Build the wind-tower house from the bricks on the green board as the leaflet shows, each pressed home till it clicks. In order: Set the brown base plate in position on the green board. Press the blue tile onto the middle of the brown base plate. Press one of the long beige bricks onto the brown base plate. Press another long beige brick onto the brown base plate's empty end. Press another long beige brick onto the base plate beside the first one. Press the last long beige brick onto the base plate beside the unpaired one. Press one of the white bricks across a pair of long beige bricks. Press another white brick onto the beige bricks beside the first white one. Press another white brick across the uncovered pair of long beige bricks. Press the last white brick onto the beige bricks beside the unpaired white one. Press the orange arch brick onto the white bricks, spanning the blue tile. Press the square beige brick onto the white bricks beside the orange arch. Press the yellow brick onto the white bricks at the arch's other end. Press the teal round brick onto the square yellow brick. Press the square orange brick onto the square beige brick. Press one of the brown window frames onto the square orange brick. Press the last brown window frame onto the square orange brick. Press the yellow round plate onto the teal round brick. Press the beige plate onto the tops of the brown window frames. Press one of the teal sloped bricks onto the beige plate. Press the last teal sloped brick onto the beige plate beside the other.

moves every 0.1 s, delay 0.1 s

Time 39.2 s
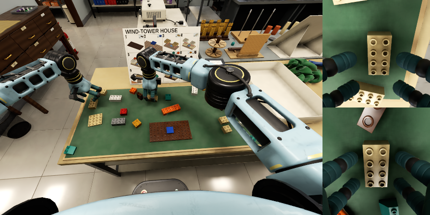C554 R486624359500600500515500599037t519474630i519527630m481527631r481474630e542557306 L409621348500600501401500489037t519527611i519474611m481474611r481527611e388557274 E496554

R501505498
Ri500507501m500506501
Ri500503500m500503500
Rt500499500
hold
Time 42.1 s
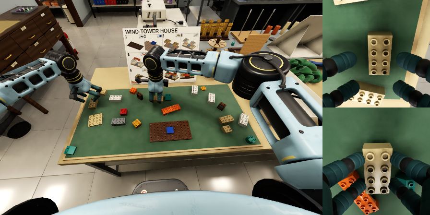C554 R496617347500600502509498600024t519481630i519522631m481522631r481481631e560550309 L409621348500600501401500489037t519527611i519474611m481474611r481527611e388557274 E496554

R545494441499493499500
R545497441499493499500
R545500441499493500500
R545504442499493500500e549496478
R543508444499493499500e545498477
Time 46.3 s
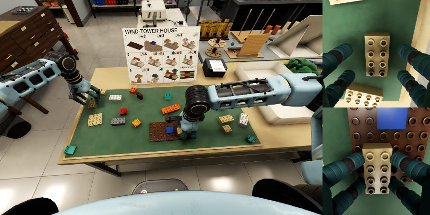C554 R526624308500600502492498600024t519481630i519522631m481521631r481481631e600550296 L408621349500600500401500489049t519532631i519467632m481466632r481534632e388557275 E496554

R501506499 L500507499t500497499i500505499m500505499r500496499
R501510499 L501510499t500489497i500518496m500518496r500484496
R501513499 L501511499t500499500i500502500m500502500r500498500
R501513499 L501510500t500502501r500501500
R501510499t500530483i500455469m500454468 L500507500
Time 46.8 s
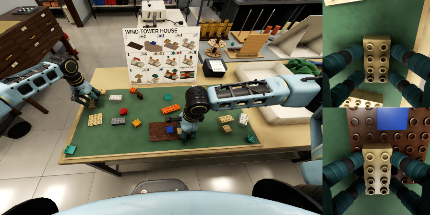C554 R526626308499600503492497600024t519481630i519522631m481521631r481481630e600550296 L408625349500600500401500489032t519525630i519477630m481476630r481524630e389558276 E496554

R501505499 L500505500
R501501499 Li500498500
R501500499
R501500499 L501499499
hold
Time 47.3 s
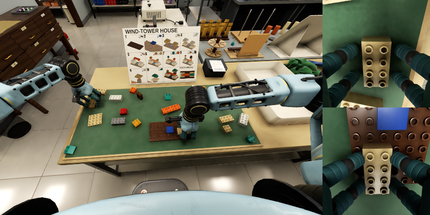C554 R526625308500600503491497600024t519481629i519522631m481521631r481481630e600550296 L408627349500600500401500489041t519529631i519471631m481471631r481528631e389559275 E496554

hold
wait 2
Lt500495500i500505500m500506500r500496501
hold
Lt500495500i500505500r500495500
Lt500495500i500505500m500506500r500494500
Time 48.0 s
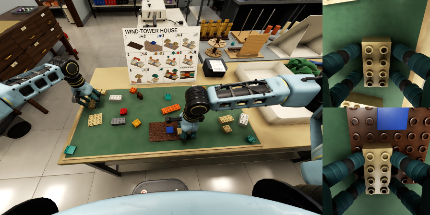C554 R526625307500600503491497600024t519481629i519522631m481522631r481481630e600550296 L408627349500600500401500489034t519525631i519475631m481476631r481526632e389559275 E496554

Lt500495500i500505500m500506500r500494500
Lt500495500i500505500m500503500r500494500
Lt500493497i500511496m500511496r500489496
Lt500481491i500530486m500531485r500470486
Lt500470484i500544472m500545471r500456472
Lt500468483i500546468m500547467r500454468
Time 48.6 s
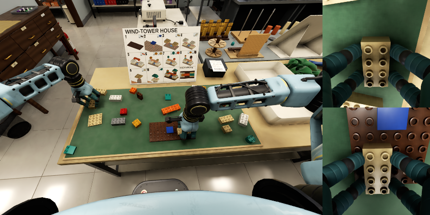C554 R526625307500600503491497600024t519481629i519522631m481522631r481481630e600550296 L408627349500600500401500489026t519520631i519478631m481479631r481521631e389559275 E496554

Lt500469483
hold
hold
Rt500516493i500474488m500473488r500526488 L501494499i500546468
R501499499t500501500i500501500m500501500r500500501 L502488499
R501494499t500498500i500502500m500502500r500498500 L506480497500497500500
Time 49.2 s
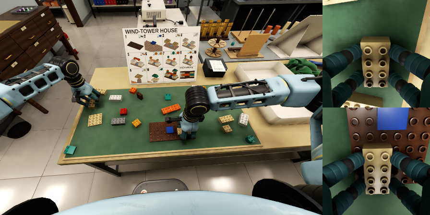C554 R526625307500600503491497600025t519481630i519522631m481522631r481481631e600550296 L408626348500600500401500489024t519519630i519479631m481479631r481520631e389559275 E496554

R502489500500499501500t500496500i500504500m500504500r500496500 L513475493500493500500
R506483502500494501500t500489501i500509500m500509500r500488500 L526473486500487500500
R512480504500488500500t500474500i500523499m500523499r500473499 L538474480500481500500e497488498
R523481508500478500500t500472501i500526500m500526500r500471500e518490484 L549478474500476500500e497492498
R533483512499469500500i500520500r500478500 L557481470500471500500e501493502
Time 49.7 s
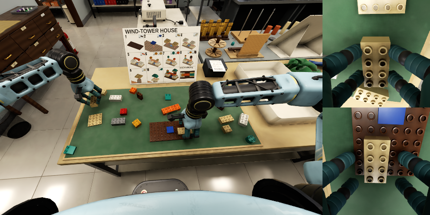C554 R528620308499600502484497599058t519463631i519537631m481537631r481464631e602548294 L416617345500600501403500474024t519519630i519479631m481479631r481520631e387556274 E496554

R543487517499458499500r500489500 L562485467500469500500e503496504
R551489520499451499500m500504500 L564488466500468499500e507496509
R556492522499445499500 L565492466500468499500
R560495523500441499500 L565494465499467499500
R561498524500440499500 L565496465499467499500
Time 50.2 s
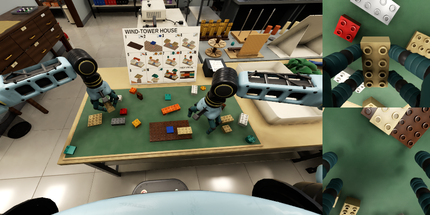C554 R546615316498600500430498571088t518448631i519552631m481552631r481448631e613547282 L440612332499600501423500437024t519519630i519479631m481479631r481520631e388554275 E496554

R561501523500440498500 L565498465500467499500
R557504522500444498500 L565501466500467499500
R552506520500449498500 L565503465500467498500t500470485m500547466
R544508517500457498500 L565505465500467498500e535505527
R536510513501465498500 L564507465500467499500e541504528
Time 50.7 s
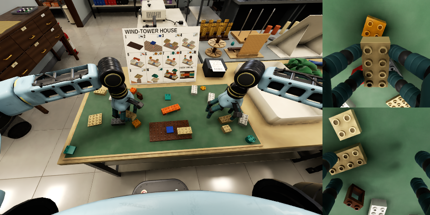C554 R568616325499600499400499502088t518448631i519552631m481552631r481448631e620549271 L466612319499600501459501409024t519519630i519479631m481479631r481520631e396555284 E496554

R526512509501475498500 L562511467500468499500
R516512505501483499500 L558514468500470499500
R508509502 L549519473500475499500
L539522478500480499500
L525522485500487499500
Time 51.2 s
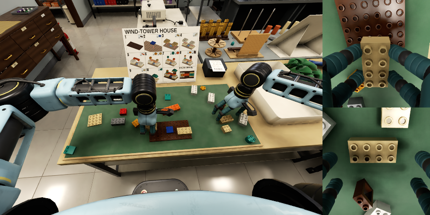C554 R577621329500600499404499473088t518448631i519552631m481552631r481448631e621551268 L489617308499600501498501400024t519519630i519479631m481479631r481520631e413558294 E496554

L513520492
L505513495
L501507498
hold
hold
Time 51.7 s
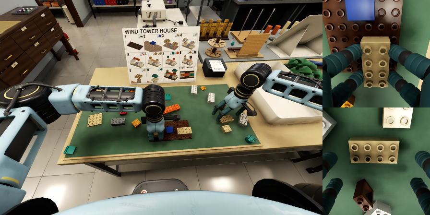C554 R577621329500600500404500472088t518448631i519552631m481552631r481448631e621551268 L494623305499600501507501400024t519519630i519479631m481479631r481520631e419562296 E496554

hold
hold
hold
L498500499
R498499499 L497500500
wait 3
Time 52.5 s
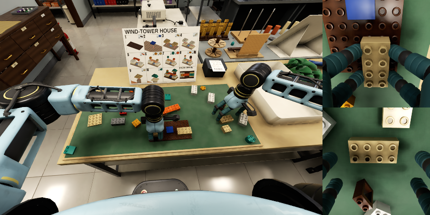C554 R577621329500600500404500472088t518448631i519552631m481552631r481448631e621551268 L494623305499600501507501400024t519519630i519479631m481479631r481520631e418562296 E496554

hold
R501505500500501500500t500505500i500495500m500496500r500504500 L502501499501500500500
R503510501500502499500 L503502498502500500500
R503514501t500505500i500495500m500496500r500504500 L503503498
R501513500t500505500i500495500m500496500r500504500 L501503498
R500510500t500505500i500495500m500496500r500504500 L499502498
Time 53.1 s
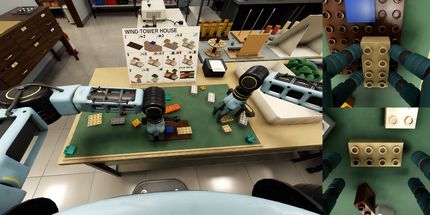C554 R578624329501600499404500474078t518453631i519548631m481549631r481452631e621551269 L494624305499600502507503400024t519519630i519479631m481479631r481520631e419563296 E496554

R499506499t500505500i500495500m500496500r500504500 L498501499
R499503499t500505500i500495500m500495500r500504500 L498501500
Rt500505500i500495500r500504500 L499501501
Rt500505500i500495500m500495500r500504500 L500501500
Rt500505500i500495500m500495500r500504500 L501502499
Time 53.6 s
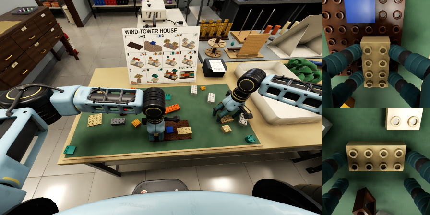C554 R578627329501600499403501474064t519461631i519541631m481543631r481457631e621552270 L494625305499600503507503400024t519519630i519479631m481480631r481520631e419563296 E496554

Rt500505500i500495500m500495500r500504500 L500503499
Rt500499500i500499500m500495500r500505500 L500506499
Rt500499500i500499500m500495500r500505500 L500510499
Ri500499500m500495500r500505500 L500513499
Ri500499500m500495500r500505500 L499513499t500470483m500546467
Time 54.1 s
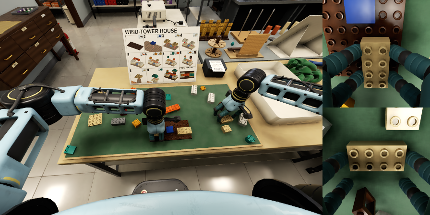C554 R578627330501600500403501474062t519462631i519540631m481536631r481463631e621552270 L495625306499600503507503400024t519519630i519479631m481479631r481520631e419563296 E496554

Ri500499500m500495500r500505500
R500500500i500499500m500495500r500505500 L499505499
Ri500499500m500495500r500505500 L499501499
Ri500499500m500495500r500505500 L499500499
Ri500499500m500495500r500505500
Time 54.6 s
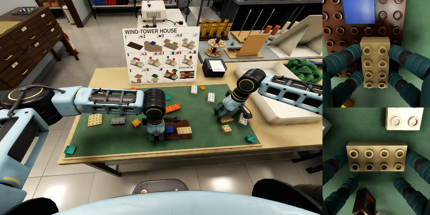C554 R578627330501600499403501474062t519462631i519540631m481530631r481469631e621552270 L494626306499600503507503400024t519519629i519479631m481479631r481520630e419564296 E496554

Ri500499500m500494500r500506500
Ri500499500m500494500r500506500
Ri500499500m500494500r500506500
Ri500499500m500494500r500506500
Ri500499500m500494500r500506500 Lt500476489i500537479m500538478r500464479
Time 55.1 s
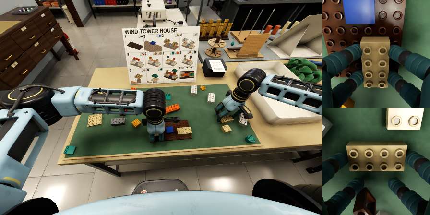C554 R578627329501600499403501474062t519461631i519540631m481522631r481477631e621552269 L494626305499600503507503400024t519519629i519479631m481479631r481520630e419564296 E496554

Ri500499500m500494500r500506500 L500500499t500492497i500514495m500514495r500486495
Ri500499500m500494500r500506500 L500498499t500501500i500499500m500499500r500501500e501496501
Ri500499500m500494500r500506500 L500493499t500503500i500497500m500497500r500503500
Ri500499500m500494500r500506500 L498487500500499500500t500505500i500496500m500496500r500505500
Ri500499500m500494500r500506500 L493479504500497500500t500518501i500483500m500482500r500518500
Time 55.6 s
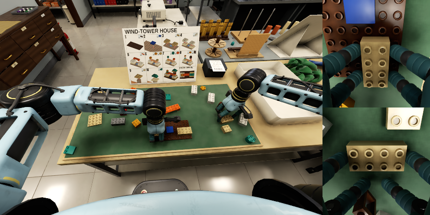C554 R578627329501600499403501474062t519462631i519540631m481513631r481486631e621552269 L495625305499600503507503400030t519522630i519476631m481476631r481523631e419563296 E496554

Ri500499500m500494500r500506500 L485474509500493500500t500531501i500472500m500471499r500529500
Ri500499500m500494500r500506500 L472472519500488500500t500526501
Ri500499500m500495500r500506500 L460474527500482500500t500515500i500484499m500484499
Rt500513498i500480497m500483491r500517491 L450478534499478500500t500504500
Rt500527493i500460488m500468476r500532476 L444482539500475500500i500498500m500498500
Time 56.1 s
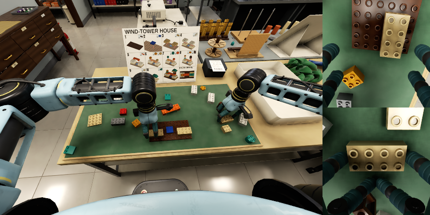C554 R578627329501600499403500474062t519462631i519540631m481507632r481493632e621552269 L486615312499600503521503402087t518552631i519449631m481449631r481550631e413558294 E496554

Rt500537487i500447476m500459461r500541461 L441486540499474500500r500501500e465491480
R499498499t500535488r500540463 L439489541500473500500e470492481
R499494499t500536487i500446474m500459462r500541462 L439492541500473500500e474494482
R499489499t500535488 L439494542500473500500e480497485
R497481498 L439496542500473500500e484498487
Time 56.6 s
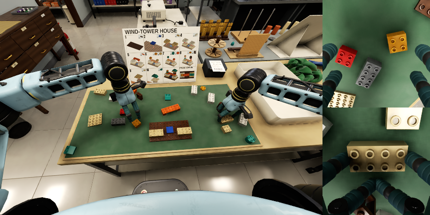C554 R578626329501600500403500474056t518465630i519538631m481504630r481495630e621552269 L463610328499600501554501416088t518552631i519448631m481448631r481552631e400555286 E496554

R492475498500501500500 L438498542500473500500e488499490
R479474496500502501500 L438500542500473500500e492499493
R465475494500503501500 L438502542501473500500e496498497
R451479492500505501500e487489523 L439505542501473500500e501499501
R440482491500506501500 L439507542501473501500
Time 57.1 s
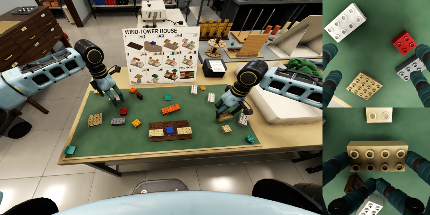C554 R571617328500600500403500476056t518465630i519538631m481504630r481495630e621550270 L438610345500600500581500442088t518552631i519448631m481448631r481552631e395555282 E496554

R434487490500506501500 L440511541501473501500
R431491489500507501500 L443514539501475501500
R430496488500507501500 L450518534501478500500
R430500488500507502500e463493541 L459521528501482501500
R434505488500506502500e460495539 L472521519501487501500
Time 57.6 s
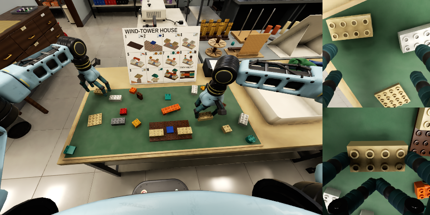C554 R545612325500600500401500485056t518465630i519538631m481504630r481495630e612545284 L416614361501600499596499473088t518552631i519448631m481448631r481552631e399556285 E496554

R442510489500505502500 L483519511501492501500
R457517492500504502500 L492513505
R473523494
R486524496
R494521498
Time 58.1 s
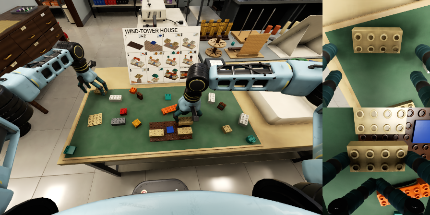C554 R526618321499600500400499491056t518465630i519538631m481504630r481495630e598545296 L410620365501600500598499482088t518552631i519448631m481448631r481552631e404558289 E496554

R498514499
hold
hold
hold
hold
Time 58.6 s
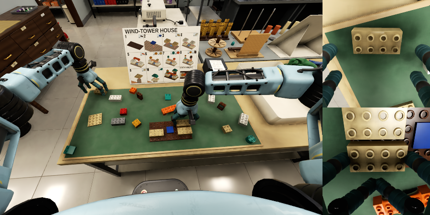C554 R525623321498600500400498491056t518465630i519538631m481504630r481495630e597548297 L410621365500600500598500482088t518552631i519448631m481448631r481552631e404558289 E496554

hold
hold
R501500499 L502499498
hold
L502499498
R501500499
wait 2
R502501497499500499500 L500506499t500495500i500504500m500505500r500494500
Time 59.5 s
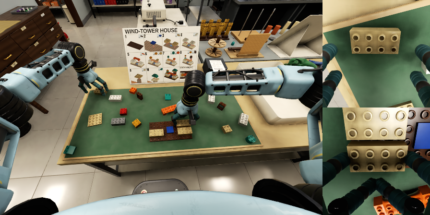C554 R525623321498600500400498491056t518465630i519538631m481504630r481495630e597548297 L411621365500600500598500482088t518552631i519448631m481448631r481552631e404558289 E496554

R502502495 L499512500
R502503496 L499515500t500495500i500504500m500505500r500494500
R500503497 L500514500t500495500i500504500m500505500r500494500
L500510499501500501500t500495500i500504500m500505500r500494500
R499502499 L500507498t500495500i500504500m500506500r500494500
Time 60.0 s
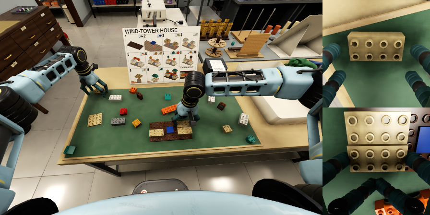C554 R526624320499600499400499491056t518465630i519538631m481504630r481495630e597548297 L410625365500600500598500482077t518545631i519452631m481454631r481545631e405560289 E496554

R501501499 Lt500495500i500504500m500505500r500494500
R502501499 Lt500495500i500505500m500505500r500495500
R502501499 L500499499500500500500t500495500m500505500r500494500
L501499499t500495500i500505500m500505500r500495500
R501503499 Lt500495500i500505500m500505500r500495500
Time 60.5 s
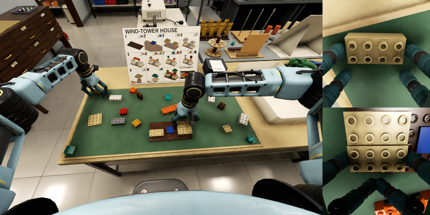C554 R526624320499600499400499491056t518465630i519538631m481504630r481495630e597549297 L410627365500600500598500482064t518538631i519458631m481461631r481537631e405561289 E496554

R501506499 Lt500495500i500505500m500505500r500495500
R501510499 Lt500501500i500499500m500505500r500495500
R501513499 Lt500501500m500505500r500495500
R501513500 Lm500505500r500495500
Lm500505500r500495500
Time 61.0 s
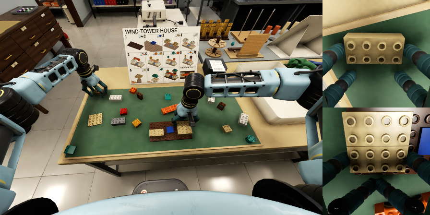C554 R526626321499600499400499491056t518466630i519538631m481504630r481495630e597550298 L410627366500600500598500482063t518537631i519458631m481467631r481530631e405561290 E496554

R501505499 Lm500505500r500495500
R501500499 Lm500505500r500495500
R501499499 Lm500505500r500495500
Lm500505500r500495500
Lm500505500r500495500
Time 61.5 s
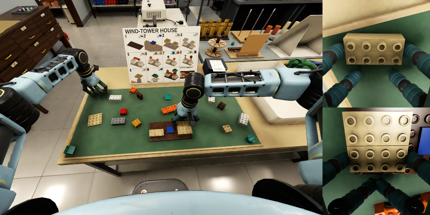C554 R526625320499600498400499491056t518466630i519538631m481504630r481495630e597549298 L410627366500600500598500482063t518537631i519458631m481474631r481524631e406561289 E496554

Lm500505500r500495500
Lm500505500r500495500
Lm500505500r500495500
Rt500527492i500457485m500466474r500534474 Lm500505500r500496500
Rt500510499i500484498m500487493r500513493 Lm500505500r500496500
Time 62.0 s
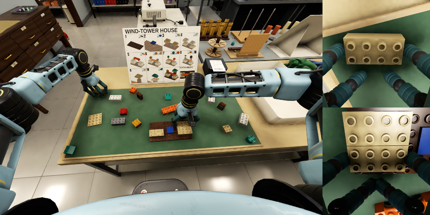C554 R526625320499600499400499491056t518466630i519538631m481504630r481495630e597549297 L410627365500600500598500482063t519537631i519458631m481481631r481517631e405561289 E496554

Rt500499500i500501500m500501500r500499500 Lm500505500r500496500
Rt500497500i500503500m500503500r500497500 Lm500505500r500496500
Rt500495500i500504500m500505500r500495500 Lm500505500r500496500
Rt500483500i500516500m500527500r500473500 Lm500505500r500496500
Rt500483501i500518500m500537501r500464501 Lm500505500r500496500
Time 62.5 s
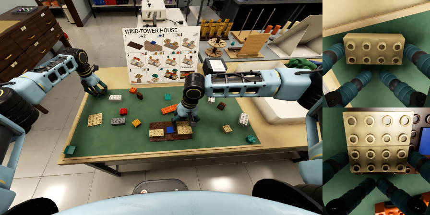C554 R526625320499600499400499491065t518461630i519543631m481509631r481491631e597549297 L410627365500600500598500482063t518537631i519458631m481488631r481511631e405561289 E496554

Rt500491501i500511500m500532500 Lm500505500r500496500
Rt500502501i500500499r500481499 Lm500505500r500495500
Rt500508500i500493500 Lm500503500r500497500
Rt500506500i500490500 Lt500486498i500522498m500517491r500483491
Ri500492500m500502500 Lt500472492i500542488m500533476r500467476
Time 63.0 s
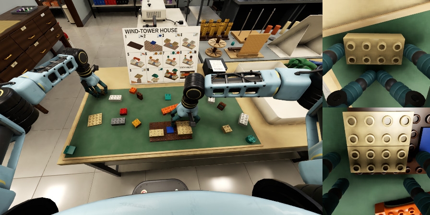C554 R526625320499600499400499491082t518453631i519552631m481543631r481456631e597549297 L410627365500600500598500482062t519537631i519458631m481493631r481507631e405561289 E496554

R500499499 Lt500463486i500554477m500541462r500459462
R500494499
R501487501500501500500e499492500 Lt500465487i500555475m500541463r500460463
R504481507
R508478516500503500500 Li500554476
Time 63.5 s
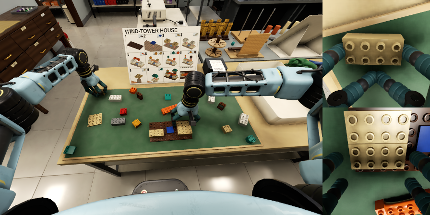C554 R526623321499600499400499492074t518455631i519545631m481545631r481455631e597549297 L410627365500600500598500482056t518533630i519460631m481495630r481504630e405561289 E496554

R514479531500505499500
R519482544500507499500
R523486555500508499500
R526489561501508500500 L500498499
R528493564501509499500e487500508 L500494499
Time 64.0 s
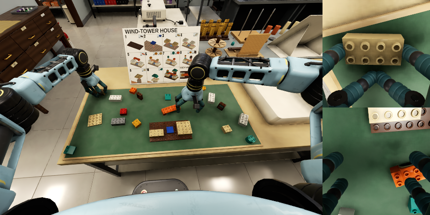C554 R532616336499600499400499499074t518455631i519545631m481545631r481455631e597546297 L410627365500600500598500482056t518533630i519460631m481496630r481505630e405561289 E496554

R529496565501509499500e482502511 L501487498500501500500
R529500565501509499500e476505514 L505481495500505500500
R528504563502509499500e471507516 L512476491500512500500
R525509556502508499500 L522475486500522500500
R521512547502507499500 L532476480500532500500
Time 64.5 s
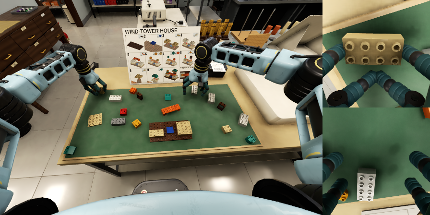C554 R543616362500600498401500512074t518455631i519545631m481545631r481455631e590547301 L412621364500600501597501475056t518533630i519460631m481496630r481505630e403559288 E496554

R516514534502505499500 L544479473500543500500e487490492
R510514521 L553481468499552500500
R506510511 L559484464499559500500
R503506504 L563488462499563500500
L564491461499565500500
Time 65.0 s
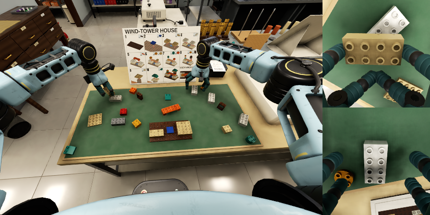C554 R548620373500600499401500517074t518455631i519545631m481545631r481455631e581552305 L431613354499600501563502422056t518533630i519460631m481496630r481505630e398556284 E496554

L565493461499565500500
L566496461499565500500e510498508
L566498461499565499500e517498513
L565500461499566499500
L565502460499566499500
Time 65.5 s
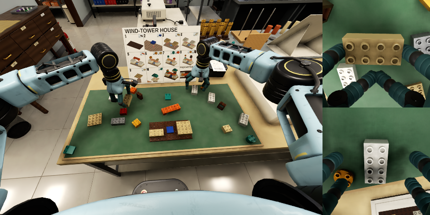C554 R548621374501600500401501517074t518455631i519545631m481545631r481455631e580552305 L456611339500600502479502402056t518533630i519460631m481496630r481505630e399555286 E496554

L565505461499566500500
L564508462500564500500
L560511464500560499500e533505517
L554514468500554499500e533506515
L544517473499544499500e529507512
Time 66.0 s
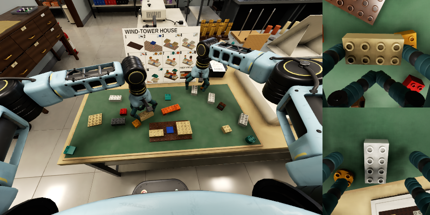C554 R548621374501600500401501517074t518455631i519545631m481545631r481455631e580552305 L481614325501600501411501454056t518533630i519460631m481496630r481505630e410557292 E496554

L534520478499534499500
L521521486500522499500
L512519491500513499500
L505513496
hold
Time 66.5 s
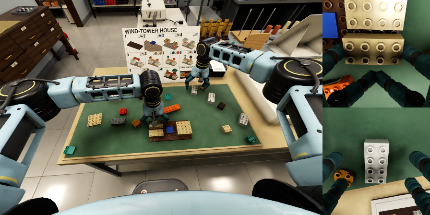C554 R548621374500600500401500517074t518455631i519545631m481545631r481455631e580552305 L493622319501600500400501491056t518533630i519460631m481496630r481505630e419560296 E496554

hold
hold
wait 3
L498500499
R499499499
hold
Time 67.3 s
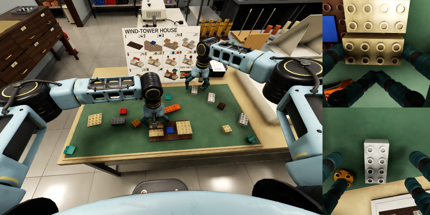C554 R548621374500600500401500517074t518455631i519545631m481545631r481455631e580552305 L493623318502600500400502492056t518533630i519460631m481496630r481505630e419561296 E496554

hold
R499499498
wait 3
R500499499500501500500t500512500i500487500m500489500r500512500 L498501497
R501500500500502500500 L497502496500499499500
R501501500500503501500t500512500i500488500m500489500r500512500 L497503496
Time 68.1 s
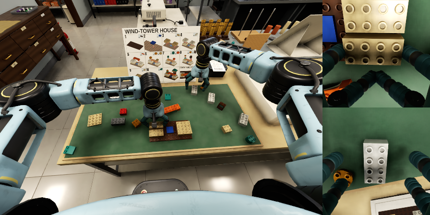C554 R548621374500600500401500517070t518457631i519543631m481543631r481457631e580552305 L493623318502600500400502492056t518533630i519460631m481496630r481505630e419561296 E496554

R501501500500503501500t500501500i500498500m500499500r500502500 L498503497
R500504499t500510498i500485497m500485497r500515497
R500507499t500504500i500496500m500495500r500505500 L499502499
R500511499t500502500i500498500m500497500r500502500 L500501499
R500512499t500499501i500502501m500501501r500498501 L501501499
